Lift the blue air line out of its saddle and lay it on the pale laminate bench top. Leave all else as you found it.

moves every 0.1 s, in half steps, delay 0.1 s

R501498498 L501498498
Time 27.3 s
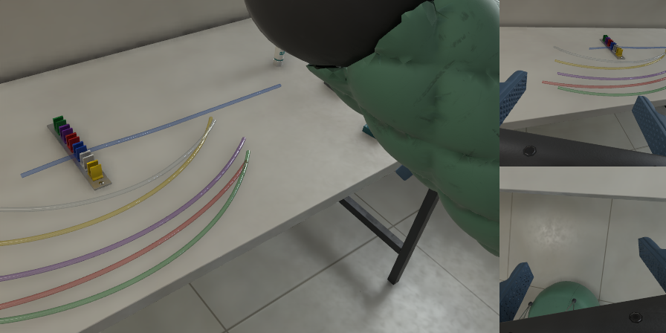C543 R578628405461591511555514582110e518523323 L451623302466519592594513532110e494707173

R494498501502498501500
R483500505502494501491
R463502511502486504500 L503496500
R440504518505476507491
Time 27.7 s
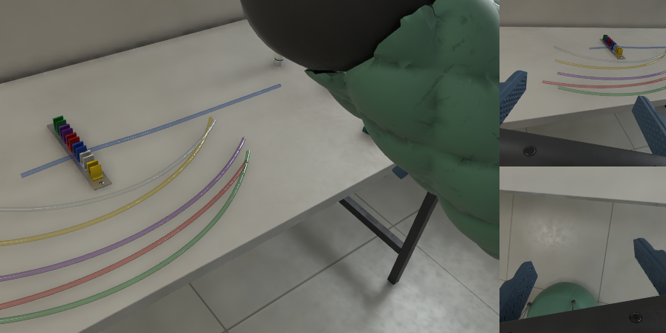C543 R572629407458590510549513586092e517524322 L451623301466519592594513532110e494707173

R421506522507470508500
R412506525507468508491e488512486
R409506525507466511500
R412506525507466511492
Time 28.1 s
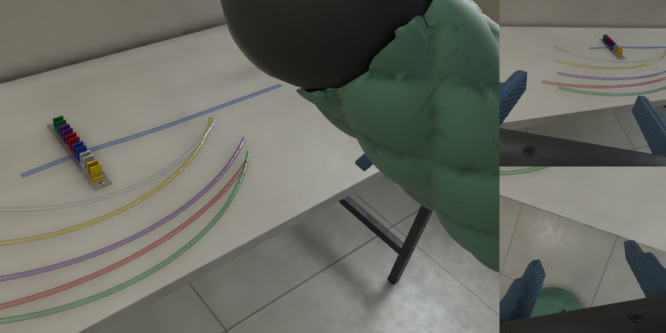C543 R555630412452588504529511595083e516525320 L451623302466519592594513532110e494707173

R415508524507466511500
R413508526507464511491
R417506524507466511500e493512512
R419506522509466512492
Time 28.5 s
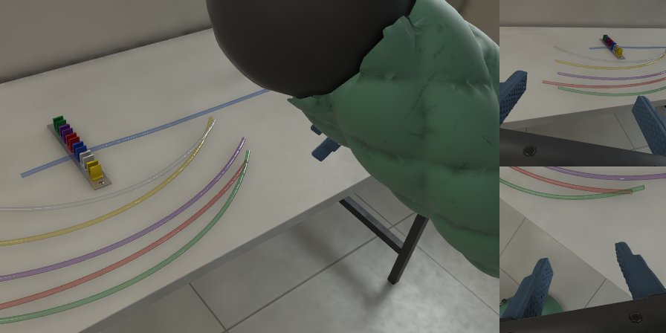C543 R536633417447584495502508600066e514528322 L451623302466519592594513532110e494707173

R423506520509466512500
R423508520507464511491
R424508522508464509500
R427508521508466509492e492518527
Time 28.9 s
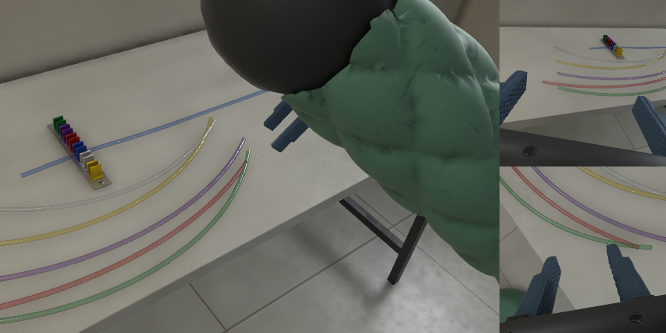C543 R519635422444581485476502597049e513531326 L451623302466519592594513532110e494707173

R430506518507466511500
R432506518507466511491
R435508518507466511500
R435508518507466511500
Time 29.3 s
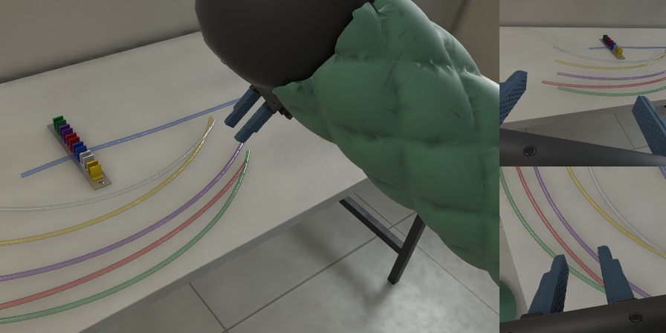C543 R502638427444578472449494586032e512534332 L451623302466519592594513532110e494707173

R428510520507472508500
R417512524503484505500
R408516526502492504500
R402516530502498501497
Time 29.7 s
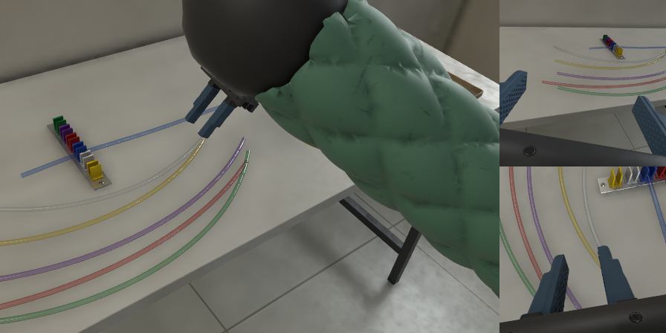C543 R484641432445577467439490579032e509540337 L451623302466519592594513532110e494707173

R402520530e480546525
R402520530502502501497
R407522531
R407524531
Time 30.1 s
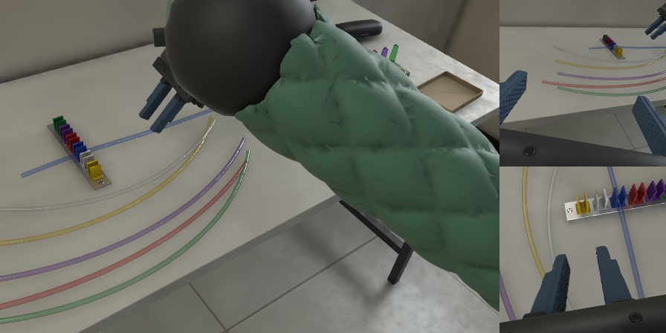C543 R463647439445577467439490579029e505549342 L451623302466519592594513532110e494707173

R419522525
R434518519
R455512515
R473508509
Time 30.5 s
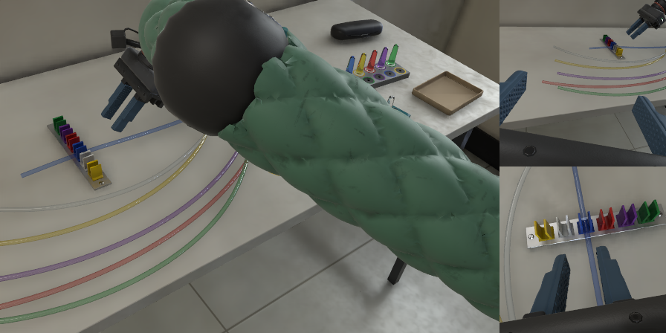C543 R450651443445577468439490579029e503557347 L451623302466519592594513532110e494707173

R486502504
R496498499
hold
hold
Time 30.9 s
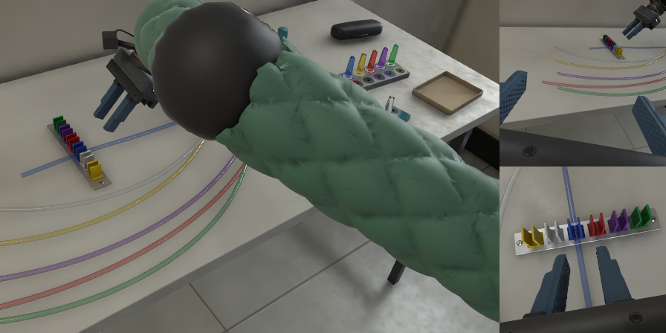C543 R448652444444577468440489579029e503558347 L451623302466519592594513532110e494707173

hold
L501498498
hold
R504492498
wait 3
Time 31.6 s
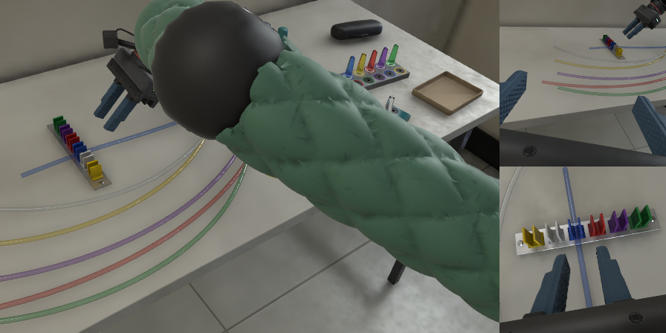C543 R448651444444577468440489579029e503558347 L451623302466519592594513532110e494707173

R500504497
R498514493
R496528492
R495536491500500500497
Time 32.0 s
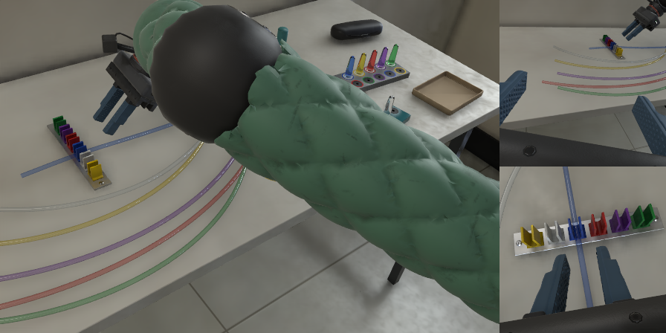C543 R448655443444577468440489579029e502559347 L451623302466519592594513532110e494707173

R495538491
R496534492
R498524493500500500495
R499514494
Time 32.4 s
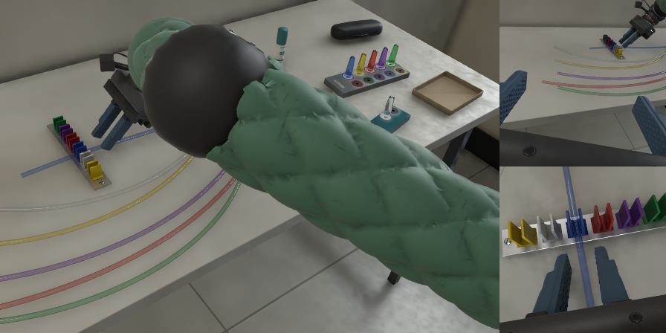C543 R446663441444577468440490579021e500564347 L451623302466519592594513532110e494707173

R501506496
hold
hold
R501494498500500500495
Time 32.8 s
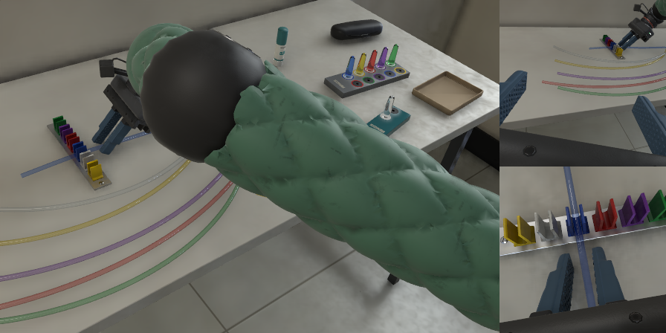C543 R446664441444577468440490579021e500565347 L451623302466519592594513532110e494707173

Re500510510
R501496498500500500495
hold
R501496498500500500497
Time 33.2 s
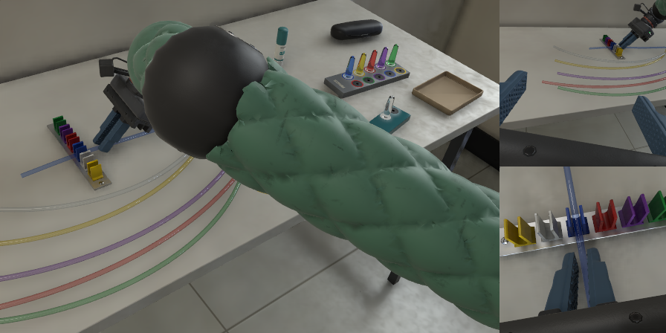C543 R446664441445577468440490579011e500564348 L451623302466519592594513532110e494707173

R501496498
R501496498500500500497
hold
R501494498
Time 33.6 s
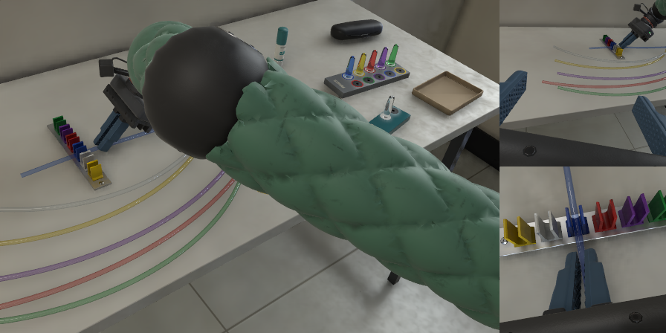C543 R446664441445577468440490579006e500564348 L451623302466519592594513532110e494707173

R501486498
R501474498
R502456497
R502442497
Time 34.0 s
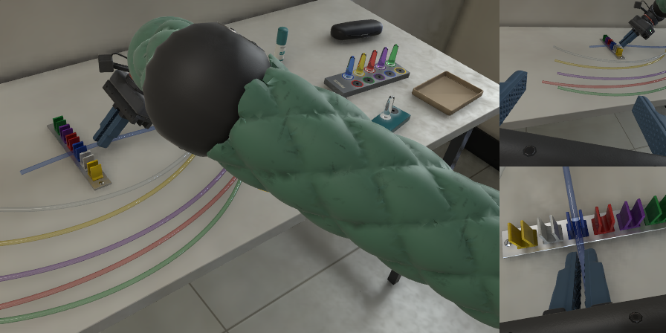C543 R446658441445577468440490579006e501561347 L451623302466519592594513532110e494707173

R501440498
R501448498
R501462498
R501474498
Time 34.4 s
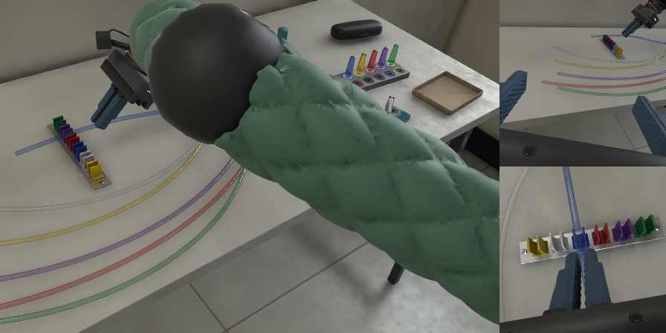C543 R446649441445577468440490579006e502556345 L451623302466519592594513532110e494707173

R501486498
hold
hold
R496496512500504500500
R487496526500508500500
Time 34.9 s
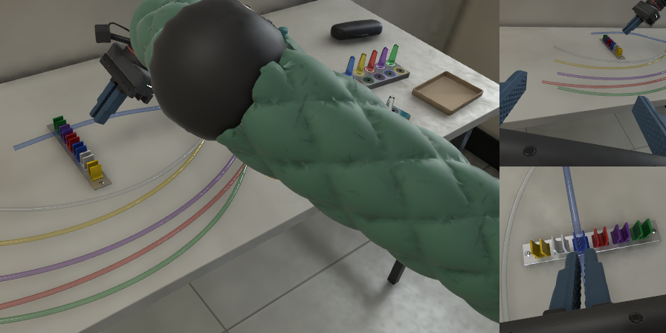C543 R446648441445577468440490580006e503556345 L451623302466519592594513532110e494707173

R474498549500514497500
R464498568500520497500
R457498583500524497500
R459502585497526498500
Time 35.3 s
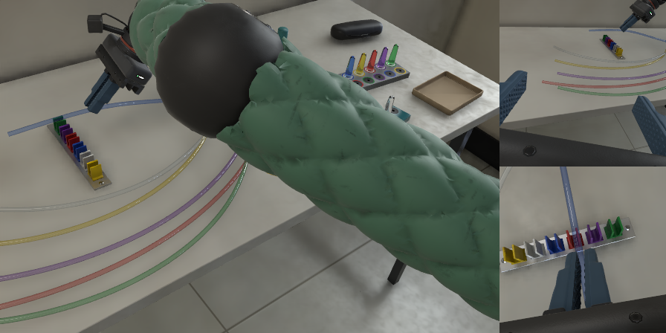C543 R438648456443578475452492587006e503562354 L451623302466519592594513532110e494707173

R463508573497528498500
R471516556500524497500
R478528541501514498500
R485540526502506501500
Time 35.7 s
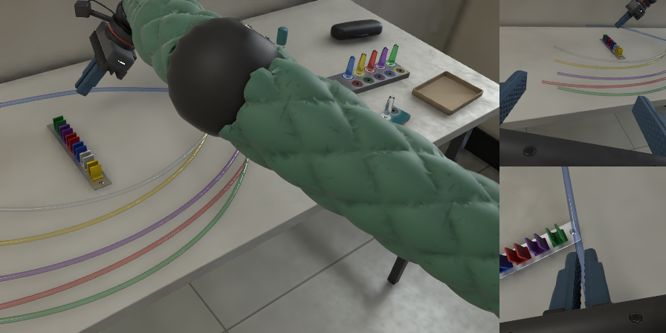C543 R431653469441579482465495594006e504572364 L451623302466519592594513532110e494707173

R492548517e503552535
R496548505
R502536501
R501522498
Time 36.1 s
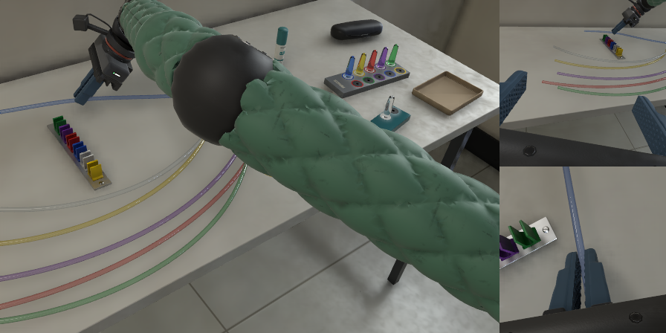C543 R430663472441579483466495594006e505578368 L451623302466519592594513532110e494707173

R502508497
hold
hold
hold
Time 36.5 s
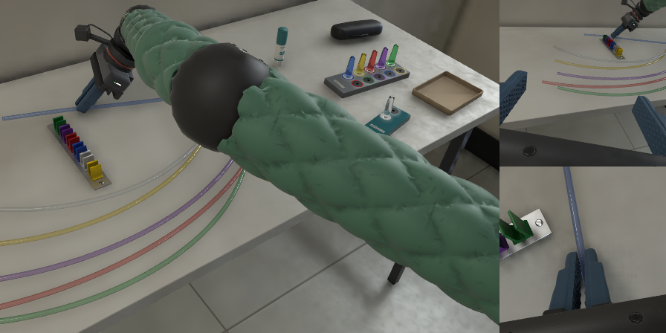C543 R430665472440579484467494594006e504579368 L451623302466519592594513532110e494707173

hold
R501496498500500500516
hold
hold
hold
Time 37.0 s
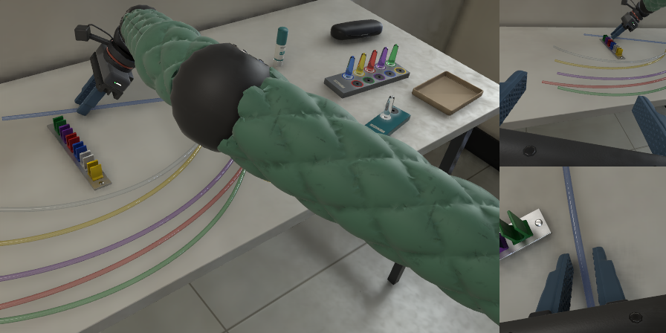C543 R430665472440579483467494594022e504579368 L451623302466519592594513532110e494707173

R502492497500500500506
R504482498
R507466498500500500514
R512444497
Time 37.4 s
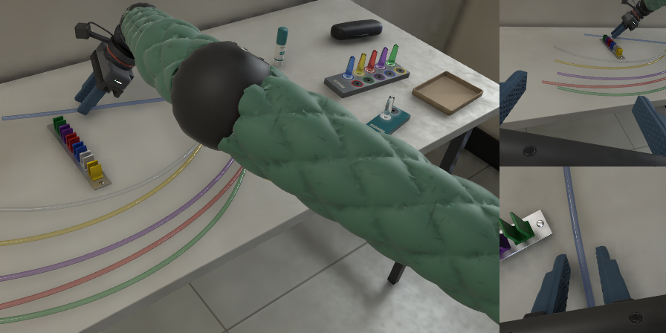C543 R430662472440579483466495594042e505577368 L451623302466519592594513532110e494707173

R519424492502500501521
R528412487
R535410482500500500513
R533420480
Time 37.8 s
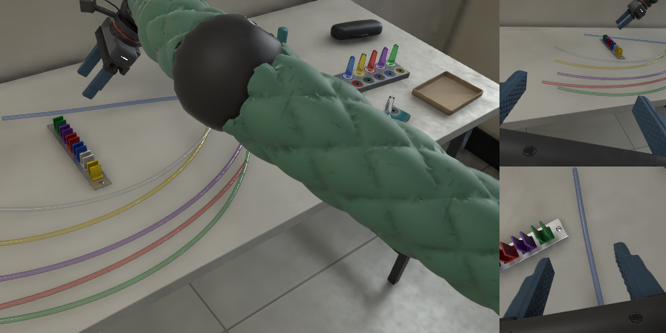C543 R436645470440578484467494594076e506565362 L451623302466519592594513532110e494707173

R528434484500500500504
R519456489
R512472491
R507486495
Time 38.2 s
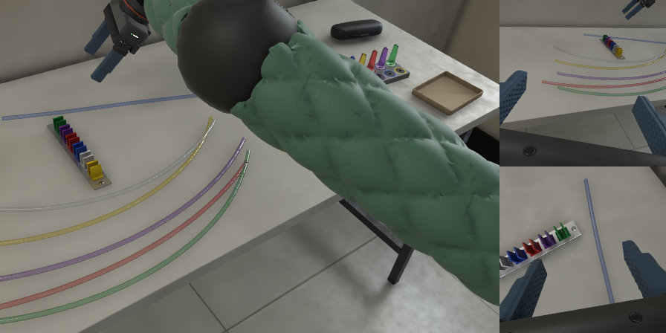C543 R440635467440578484467494594080e507558358 L451623302466519592594513532110e494707173

hold
hold
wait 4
R501494496
hold
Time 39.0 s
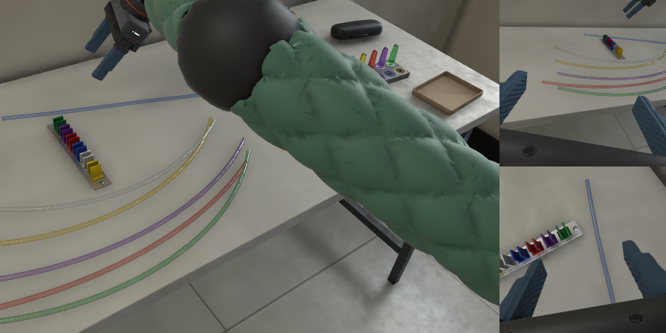C543 R440635467440578484467494594080e507558358 L451623302466519592594513532110e494707173

hold
hold
hold
hold
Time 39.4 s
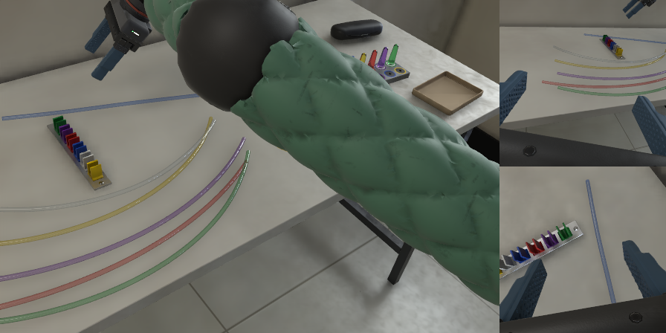C543 R440635467440578484467494594080e507558358 L451623302466519592594513532110e494707173

hold
hold
hold
hold
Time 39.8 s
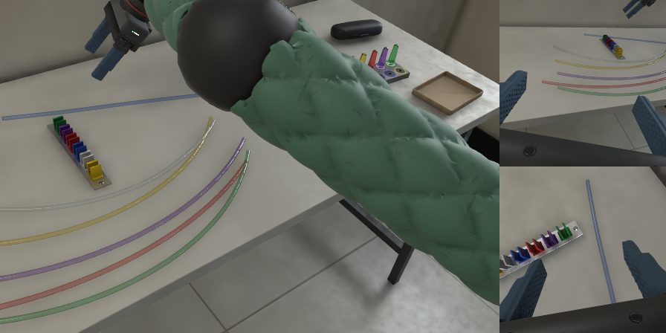C543 R440635467440578484467494594080e507558358 L451623302466519592594513532110e494707173

done
